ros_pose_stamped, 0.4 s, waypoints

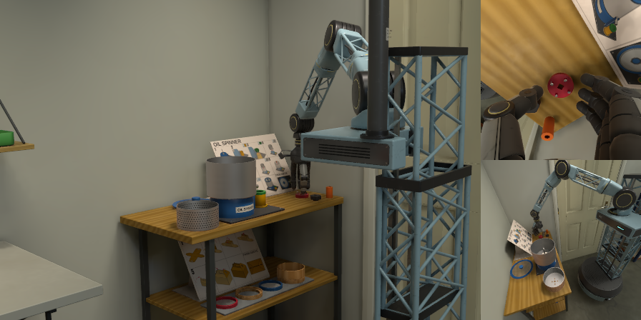R 692 -449 47, 1 -1 -100, 70 -71 1, 67, tips 0 -46 176, 30 44 178, 0 44 178, -30 44 178. Camera -914 1640 569, 68 -72 -15, -73 -68 -2
pose: {position: {x: 0.6918, y: -0.4490, z: 0.0472}, orientation: {x: 0.926, y: 0.378, z: 0.001, w: 0.003}}
gripper: {position: 0.0666}
thumb: {thumb_x: 0.0000, thumb_y: -0.0458, thumb_z: 0.1757}
index: {index_x: 0.0303, index_y: 0.0442, index_z: 0.1780}
middle: {middle_x: 0.0000, middle_y: 0.0441, middle_z: 0.1782}
ring: {ring_x: -0.0303, ring_y: 0.0442, ring_z: 0.1778}

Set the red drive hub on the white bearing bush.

pose: {position: {x: 0.6921, y: -0.4492, z: 0.0250}, orientation: {x: 0.926, y: 0.378, z: 0.002, w: 0.004}}
gripper: {position: 0.0683}
thumb: {thumb_x: 0.0000, thumb_y: -0.0468, thumb_z: 0.1757}
index: {index_x: 0.0303, index_y: 0.0446, index_z: 0.1780}
middle: {middle_x: 0.0000, middle_y: 0.0442, middle_z: 0.1779}
ring: {ring_x: -0.0303, ring_y: 0.0447, ring_z: 0.1778}
